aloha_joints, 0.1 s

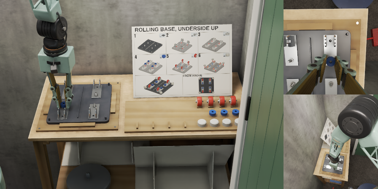R joints 23 40 128 0 12 166, 576 -230 53, 0 0 -100, 14 99 0, 24. Torso joints 145. Base. Camera -917 -568 1145, 81 1 -58, 0 -100 -2
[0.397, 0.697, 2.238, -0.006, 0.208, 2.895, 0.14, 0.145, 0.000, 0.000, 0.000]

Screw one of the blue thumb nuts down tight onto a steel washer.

[0.397, 0.698, 2.236, -0.006, 0.209, 2.949, 0.08, 0.145, 0.000, 0.000, 0.000]
